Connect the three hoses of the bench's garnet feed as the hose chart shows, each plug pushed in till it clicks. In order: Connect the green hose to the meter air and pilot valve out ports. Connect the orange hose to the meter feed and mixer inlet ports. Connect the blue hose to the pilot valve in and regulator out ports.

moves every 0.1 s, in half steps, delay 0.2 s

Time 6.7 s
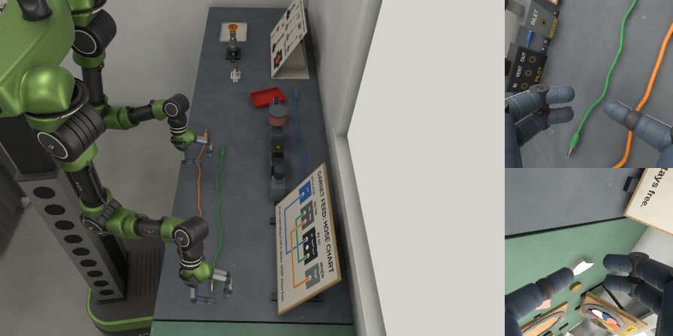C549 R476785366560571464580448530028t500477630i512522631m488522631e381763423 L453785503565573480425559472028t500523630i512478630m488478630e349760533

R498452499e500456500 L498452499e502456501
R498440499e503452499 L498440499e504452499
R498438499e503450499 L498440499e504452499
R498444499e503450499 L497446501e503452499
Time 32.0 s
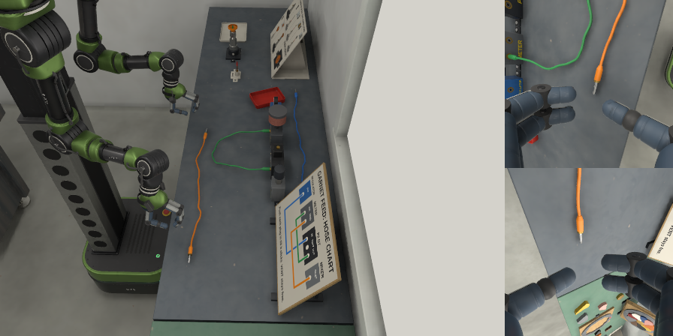C549 R433780423545584469589455508024t500479629i512520630m488520630e348733480 L434779562551585485414551496025t500522629i512480630m488480631e337731590

R500512500503500499500t500498500i500502500m500502500 L500512500506500500500t500502500i500498500m500498500
R506528496507502498500 L507530498515498501500
R515556488511502498500 L518556492526496503500t500501500i500499500m500499500
R523576483515502499500 L527578489535496504500
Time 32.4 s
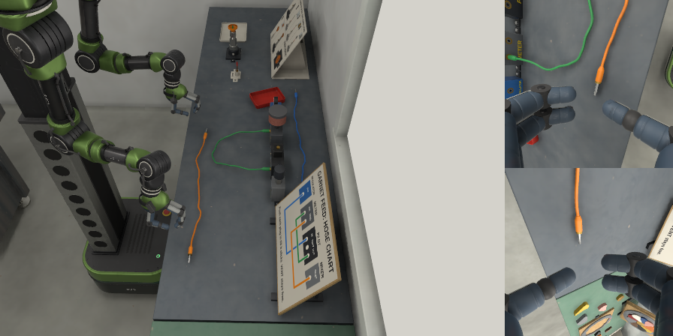C549 R434780423545584469589455507025t500478629i512521631m488520631e348733480 L435780562551585486414551496026t500522629i512479630m488479631e338731590

R529588483519502500500 L533586486536496507500
R531586484520502503500 L533586486531498509500
R531572492524498509500 L530572487514504515500
R529558497526492516500 L527558489497508520500
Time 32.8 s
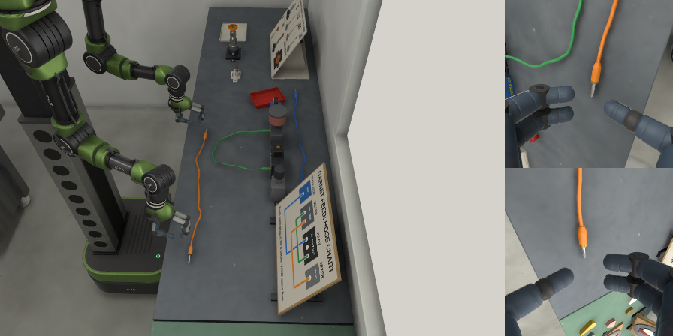C549 R439795420545587477589455501028t500477629i512522631m488522631e357734476 L440795560548588506412548504028t500523629i512478631m488478631e351734589

R524548504526490518500 L524548492488510521500
R518544504520492516500 L519544494485508518500
R511542504 L513542498
R506538502505498504500 L506540500494502504500
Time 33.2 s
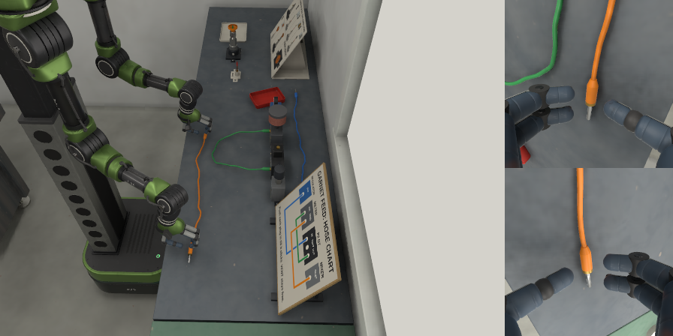C549 R443805420538592491592462499028t500477629i512522631m488522631e366734471 L445805558539592505408539508028t500523629i512478631m488478631e359734585

R501530503 L501532503
R499524502t500498502 L497524501
Rt500496504 L500520500t500505504
R504516501t500493506 Lt500508506
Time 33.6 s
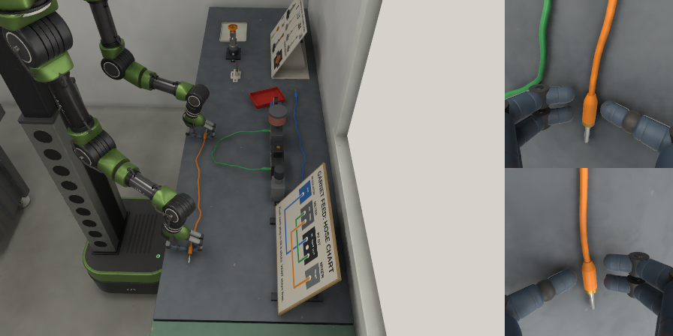C549 R445811420534594497594466499024t500481626i512522631m488522631e372734467 L446811558534594499407534509024t500519626i512478631m488478631e364734584

Rt500491507 Lt500510508
Rt500489508 Lt500512508
Rt500488509 Lt500514509
Rt500495507i500496500m500496500 L504514499502500501500t500505508i500504500m500504500
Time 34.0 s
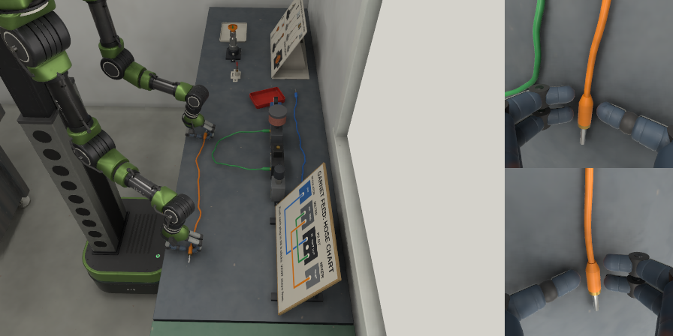C549 R444812420534594497594466499022t500483624i512522631m488522631e372734467 L446812558534594499406534509021t500516624i512478631m488478631e364734584

R506516502499500504500t500499505i500495500m500495500 L504516499502500505500t500502506i500505500m500505500
R506518502499500510500t500500504i500495500m500495500 L504516499503500510500t500500505i500505500m500505500
R508516501500500519500t500500504i500495500m500495500 L508514501502500518500t500500504i500505500m500505500
R506514500500500523500t500499505i500495500m500495500 L508512501503500522500t500501505i500505500m500505500
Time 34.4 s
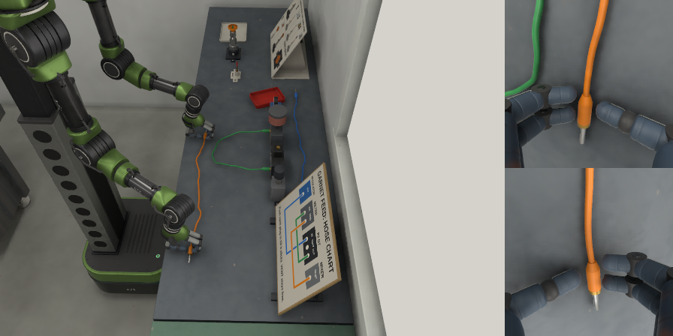C549 R444812421533594497594467499017t500485625i512519631m488519631e372734467 L445812558533594499406533509016t500514625i512481631m488481631e365734583

R506512500501500522500t500494505i500495500m500495500 L506512500503498520500t500506505i500505500m500502500
R504512501499500515500i500495500m500500499 L504510501503498514500t500505505i500501500
Rt500499503i500497499m500497498 L502512501502500507500t500497500i500506497m500507496
Rt500508497i500491495m500490494 Lt500488494i500512493m500514492
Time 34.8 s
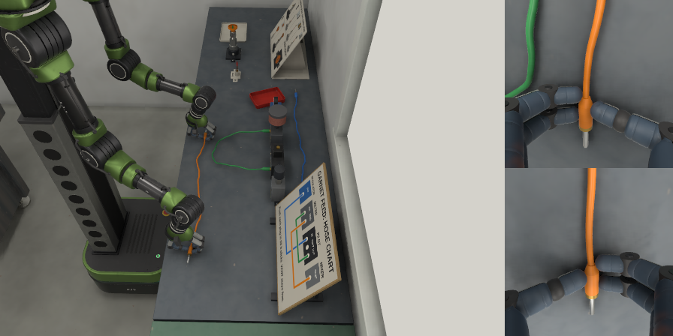C549 R445813420521598497598479499008t500489625i512514631m488515631e379732464 L446813558521598501403521509008t500510625i512486631m488485631e372734581

Rt500516491i500486491m500484491 Lt500483489i500517490m500519489
R499510502t500516489i500484490m500482490 Lm500518490
R497504501 L497502501501500498500
R497494501t500515491 L496494501499500496500
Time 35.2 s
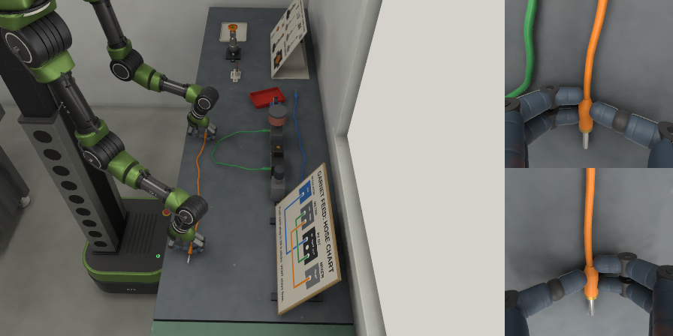C549 R445813420518598496598482499005t500490624i512512629m488513629e380732463 L446813558518598501402518509005t500509624i512487629m488486630e374734581

R495482502 L496482501499500496500
R495468502501500498500 L494468500499500496500
R490458505498502493500 L490458499500498489500
R487454506497502484500 L486456497500498483500
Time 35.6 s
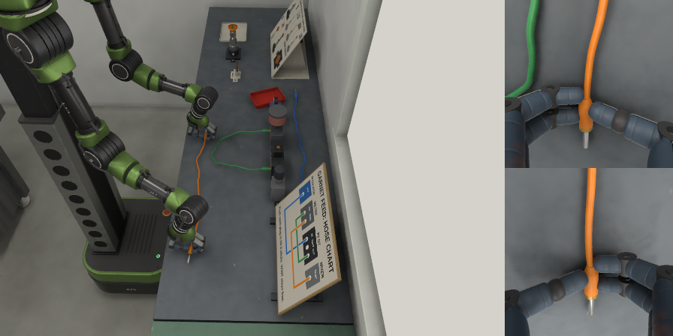C549 R445813421518598496598482499005t500491624i512512629m488513630e379732463 L446812558520598501402520509004t500508623i512487630m488486630e372734581

R483452511494502475500 L482454496502498475500t500485490i500516490m500518489
R482450515493500468500 L481450493503498469500
R483448524491496467500 L482448496504502470500
R487448536487490470500 L487448502506508472500
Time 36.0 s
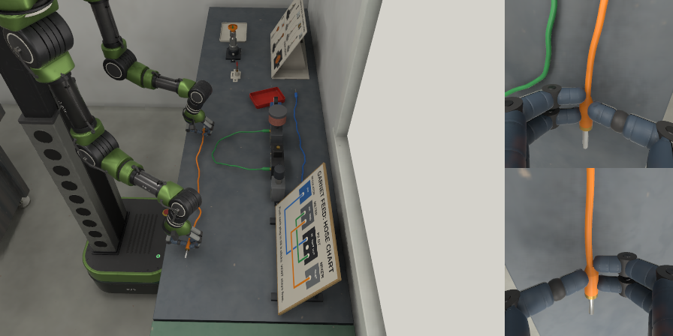C549 R443805421526596495597474498005t500491624i512512629m488513630e372734467 L445805557529596501405529508003t500508624i512489630m488487630e364735584

R496450552484480479500 L494452511507518479500
R504456565482472491500 L499456521508526484500
R509458575479464499500 L502460524510532489500
R512460579478462501500 L503460529512532491500
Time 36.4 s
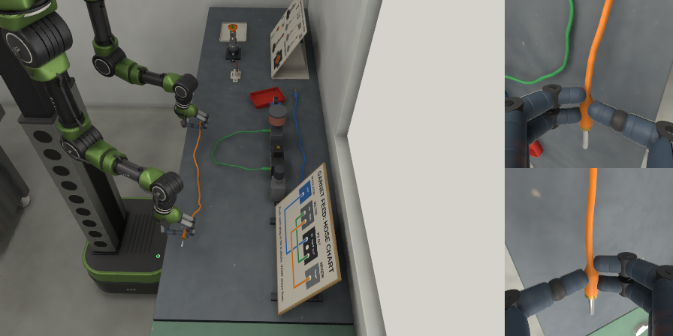C549 R442795427544589490590457506005t500491624i512512629m488513630e358734476 L443795557545589503411544514003t500508624i512489630m488487630e354734588

R511460581478460501500 L503460527513534492500
R511458581480460501500 L503458529515534493500
R509458582480460501500 L503458529517534493500
R511458582483458500500 L504458529519532494500
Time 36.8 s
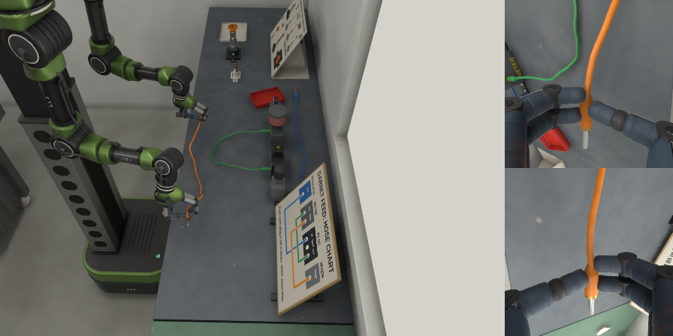C549 R444788441546588488585459532005t500491624i512512629m488513630e350734477 L444787562551586499419548534003t500508624i512489630m488487630e350733590

R511458582483458500500 L504458529519532494500
R511458582485458501500 L503458527520532497500
R513458583485458499500 L503458527520532497500i500517489m500519489
R513458583485456499500 L505458527522532497500
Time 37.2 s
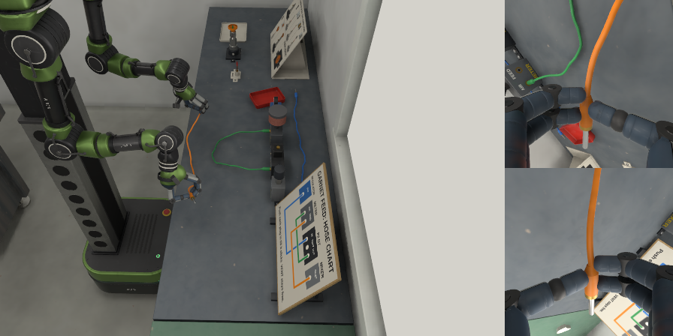C549 R446779458548587490572467561005t500491624i512512629m488513630e346733473 L445779568554584497432545558003t500508625i512489630m488487630e347733590

R513458581488456498500 L504458529522532497500
R511458581488456498500 L504456529523532500500
R511456582490456499500 L504456529523532500500
R511456582491456497500 L505458527524532498500t500483488
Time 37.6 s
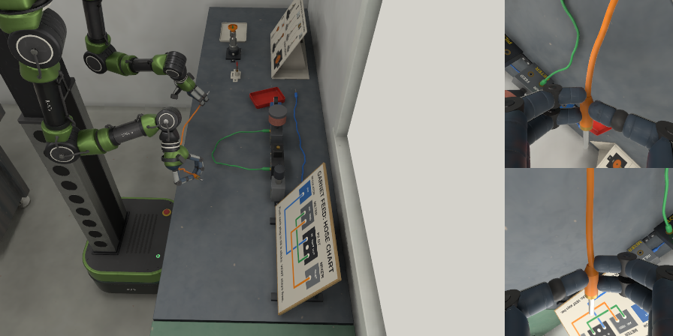C549 R448772471550586495555472579005t500491624i512512629m488513630e347733470 L446772572554584497445538574003t500508625i512489631m488487630e346733591

R511456581491456495500 L505458527522532497500
R511458581491456495500 L503456527523532495500
R511458582491456495500 L503456527525532496500
R511458581494456494500 L503458527525530496500
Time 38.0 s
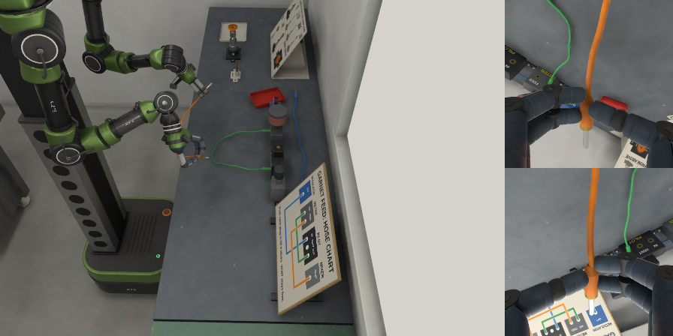C549 R451764486552585503531477592005t500491624i512512629m488513630e350734468 L447764577553584498462526589003t500508625i512489631m488487630e344732591

R510458578494458494500 L503458527525530496500
R510460572496460492500 L504462525523528495500
R507468558496468494500 L501470520518522496500
R505478540498478495500 L502478513513514498500
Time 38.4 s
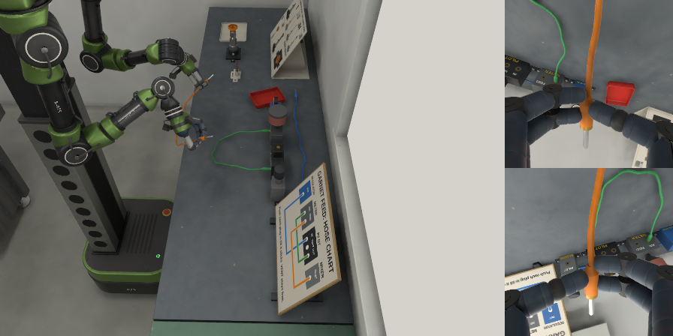C549 R453757502553584514504482598005t500491624i512512629m488513630e354734469 L448757582555584500481512597003t500508625i512489631m488487630e342732591

R503488520499488497500
L499494502
L497498501501500498500
hold
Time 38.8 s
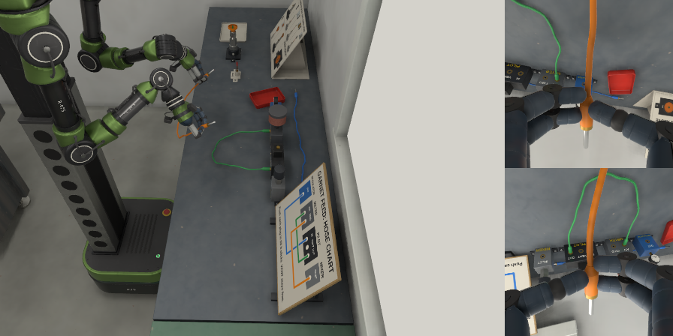C549 R454752510553583520488484598005t500491624i512512629m488513630e357734470 L448752585556583501492503600003t500508625i512489631m488487630e340731591

hold
hold
hold
R497500501 L500500500
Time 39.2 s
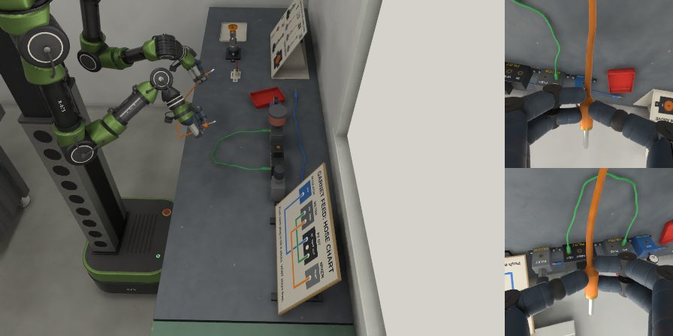C549 R454752510553582521487484598005t500491624i512512629m488513630e357734470 L448752585556583502492503600003t500508625i512489631m488487630e340731591

hold
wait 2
R497498501
B507496497
B519488491
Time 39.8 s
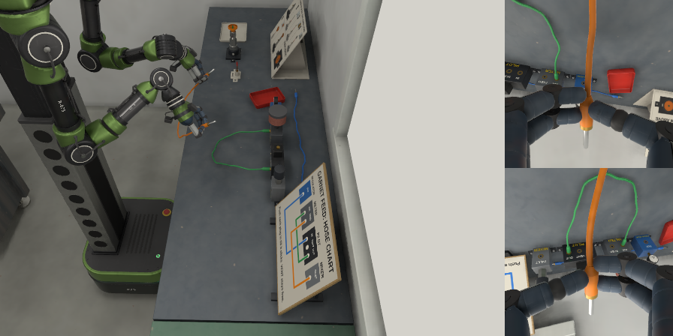C549 R454752510553582521487484598005t500491624i512512629m488513630e357734470 L449752585556583502492503600003t500508625i512489631m488487630e340731591

L503500497 B532479485
B542473481
B547471479
B546471479
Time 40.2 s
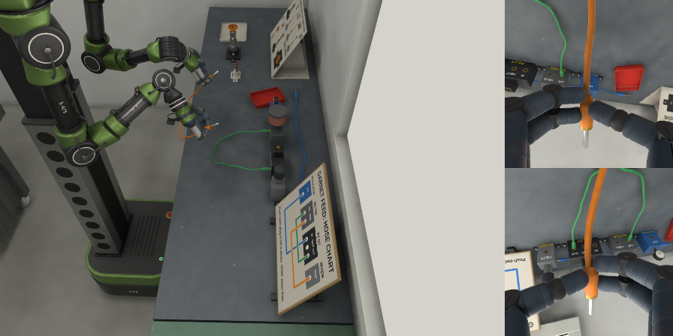C549 R459751504554582519489484598005t500491624i512512629m488513630e363734465 L455752579557582500495504600003t500508625i512489631m488487630e349731586

B540474482
B531480486
B518489491
hold
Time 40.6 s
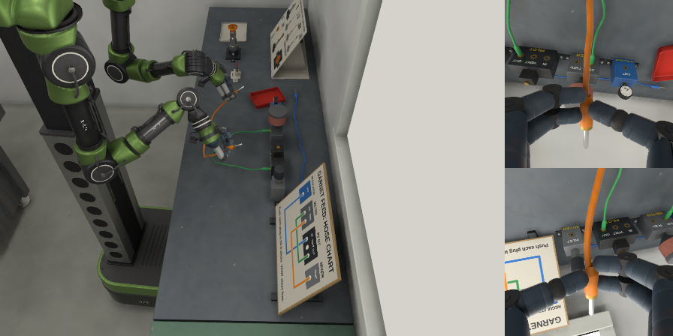C549 R480753482554583516496483599005t500491624i512512629m488513630e378734451 L481753557556583497501503600003t500508625i512489631m488487630e372731573

hold
hold
hold
L508502494
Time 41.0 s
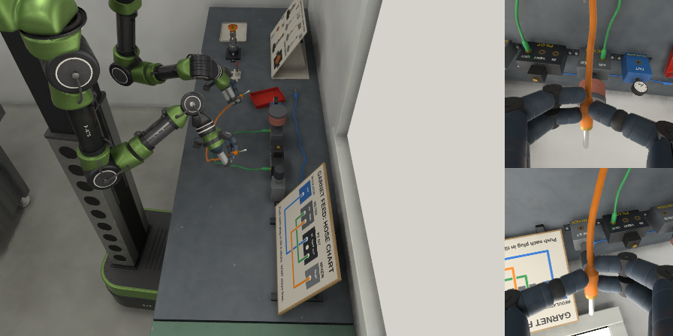C549 R482752478555582515497484599005t500491624i512512629m488513630e381734447 L484752553556583496502503600003t500508625i512489631m488487630e376731570

hold
hold
hold
hold
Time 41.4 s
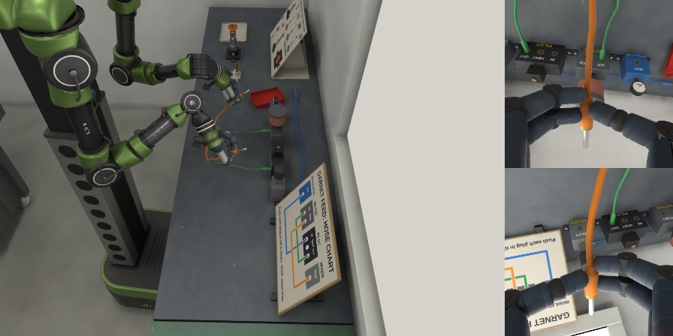C549 R483752478554583515497484599005t500491624i512512629m488513630e381734447 L484752553556583496502503600003t500508625i512489631m488487630e377731570

hold
hold
hold
R503508499501500503500 L501508498503500503500
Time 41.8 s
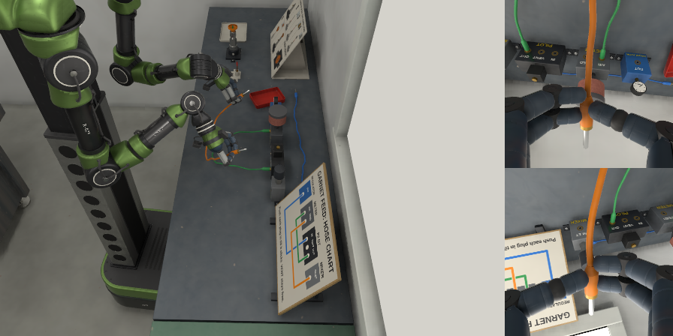C549 R482752478555582515497484599005t500491624i512512629m488513630e381734447 L484752553556583496502503600003t500508625i512489631m488487630e377731570

R504520499504498506500 L503520497508498507500
R509540503509496512500 L508538494515498512500
R514556503513496517500 L515556493522498516500
R520572505516494521500 L520570492528498523500
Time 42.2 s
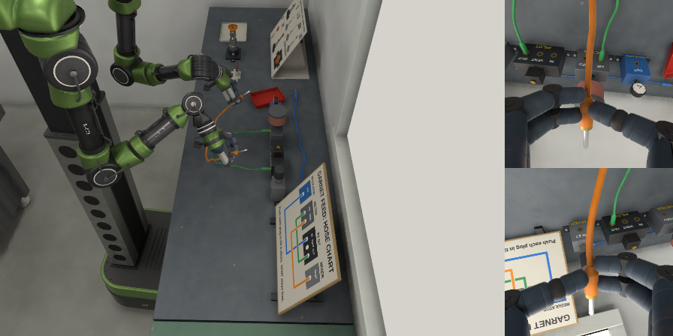C549 R483754478553583516497483598005t500491624i512512629m488513630e382734448 L484754553554584498502501600003t500508625i512489631m488487630e378731569

R522578504517494523500 L522578491530496523500
R524582504519494524500 L523580489531496526500
R524582504519494524500 L521582488531496526500
R521582506519492524500 L520582490531496526500
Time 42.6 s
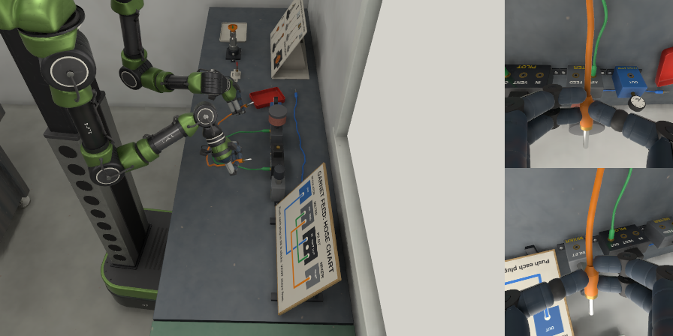C549 R486766479542587525496474596005t500491624i512512630m488513630e385734450 L488766552543589512501486599003t500508625i512489631m488487630e388734566

R521582506519492524500 L520582490531496526500
R521580506517494523500 L522580491529496525500
R522578504515494522500 L522578491529496525500
R523574502513490522500 L522574493523496525500
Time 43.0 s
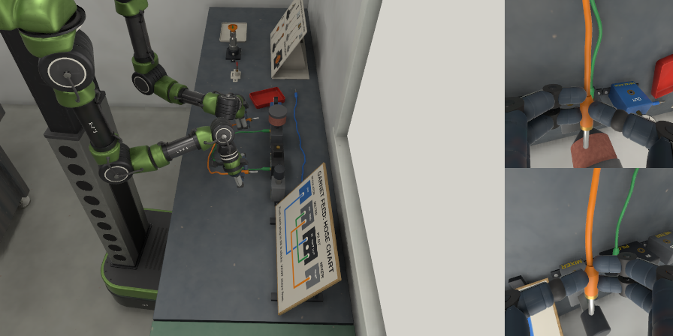C549 R490782480527589537497462592004t500491624i512512630m488513630e392734452 L492781551528591531502467594003t500508625i512489631m488487630e401734559

R521568501510488520500 L521566495518496528500
R519558500506486519500 L520556497510494527500
R515548499502484518500 L518546498506494525500
R513534498502486513500 L513534500501494520500
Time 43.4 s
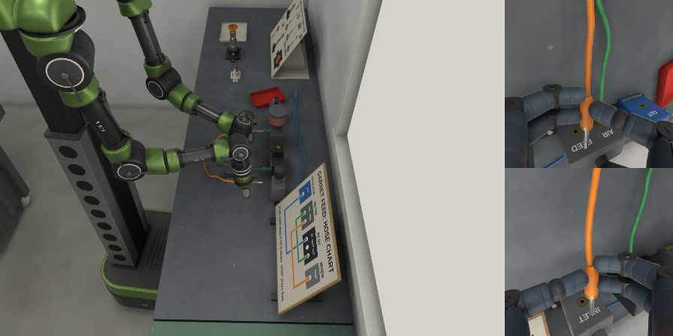C549 R494796481511588546498453588004t500491624i512512630m488513630e403733454 L496795550512588546507453588003t500508625i512489631m488487630e416733550

R507522498499490508500 L506522500499496515500
R503510499 L502510501
R498502499499498502500
L498498499500500500500
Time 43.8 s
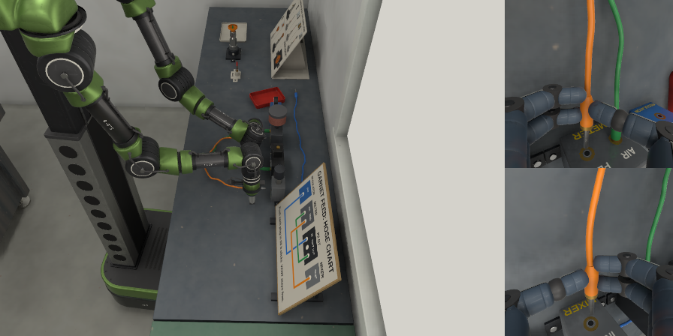C549 R497804481499588548495452588004t500491624i512512630m488513630e413731455 L499803549497588548510452587003t500508625i512489631m488487630e428729545

hold
hold
hold
hold
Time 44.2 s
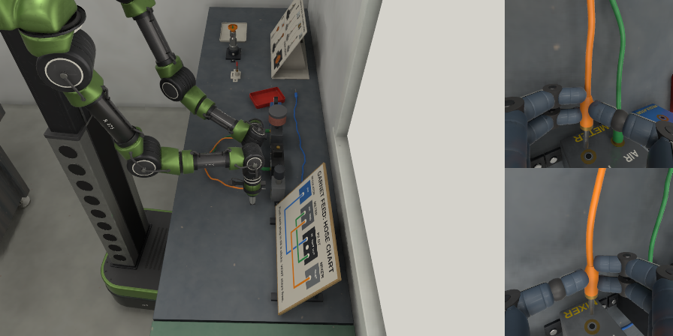C549 R497804481498588548495452588004t500491624i512512630m488513630e413730455 L499803549497588548510452587003t500508625i512489631m488487630e428729544

R499498502
R500498500 L500500500
R500498500
hold
hold
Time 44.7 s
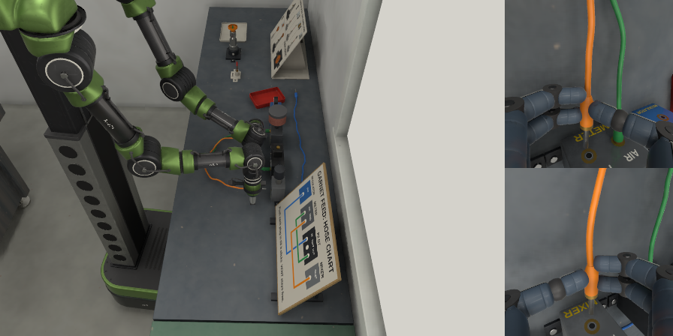C549 R497804481498588548495452588004t500491624i512512630m488513630e414730455 L499803549497588548510452587003t500508625i512489631m488487630e429729544

hold
R504498501 L501498503
R508498501 L507496505500498500500
R512498502500502500500 L511496504
R515498501 L514496503
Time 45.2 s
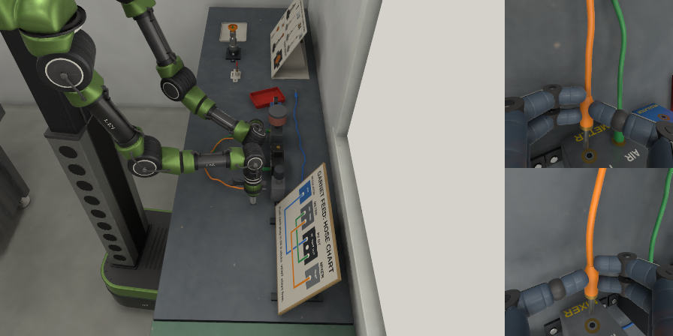C549 R498804481498588548495452588004t500491624i512512630m488513630e415730455 L499803549496588548510452587003t500508625i512489631m488487630e429728544

R516498502 L516498502
R522496499 L520498503
R525496501 L523498502
R528498499 L528498499
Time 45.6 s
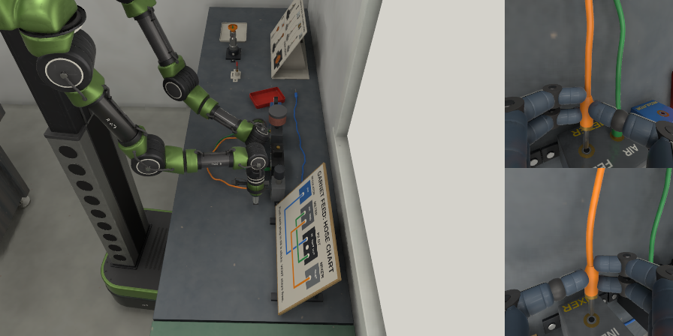C549 R500804481498588548496452588004t500491624i512512630m488513630e417729456 L502803550496588548510452587003t500508625i512489631m488487630e432727543

R528498499 L528498499
R530498500 L534496500
R539498499t500515490i500483490m500482489 L541496498
R547498500 L543500498
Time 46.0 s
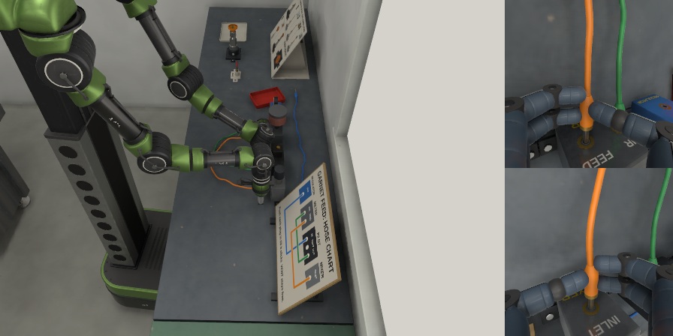C549 R505804481498588548496452588004t500491624i512513630m488513630e423727456 L506803550496587548510452587003t500508625i512489631m488487630e438724541

R545496499 L549498499
R546496502 L553500500499500496500
R540498502499500496500 L549502500498500493500
R527500501499500491500 L530504500499500491500
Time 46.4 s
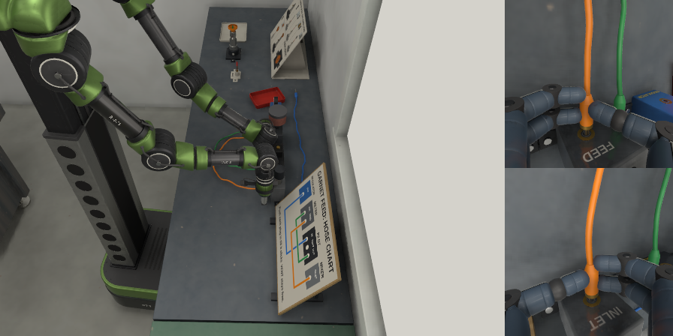C549 R508804481498588548496452588004t500492624i512512631m488513631e428724457 L508803550495587549510452587003t500508625i512488631m488487630e443721539

R516498502 L521504501
R508498503 L513504500
R499500502 L504504501
R493500502 L497502501
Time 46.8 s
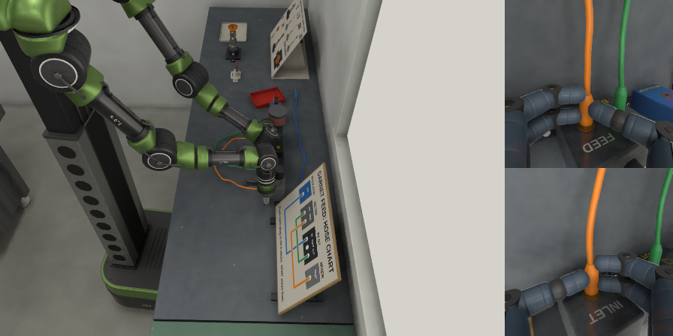C549 R510804481501588548494453588004t500492624i512513631m488513631e428725457 L511803550498587549508452587003t500508625i512488631m488487631e443721539

L497502503
R495498502
R495498502
hold
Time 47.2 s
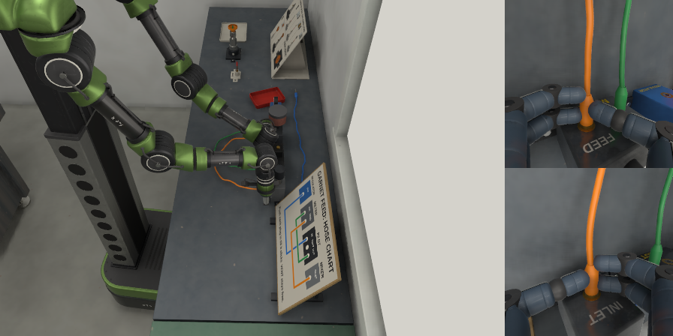C549 R510804481501588548494453588004t500492623i512513631m488514631e425726456 L510803550499588548508452587003t500508625i512488631m488487631e440723541

hold
R497498501 L508502503
R499500502 L516502502
L523502502
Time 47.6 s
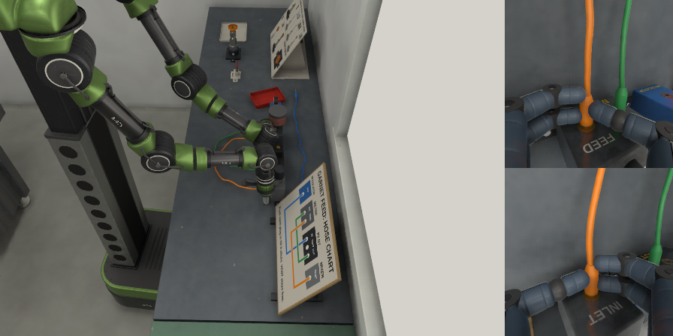C549 R510804481501588548494452588004t500492624i512512631m488513631e425726456 L510803550499588548508452587003t500508625i512489631m488487631e440723541

R499500502 L529502502
R499500502t500515490i500482488m500481488 L529502502
hold
L518502502
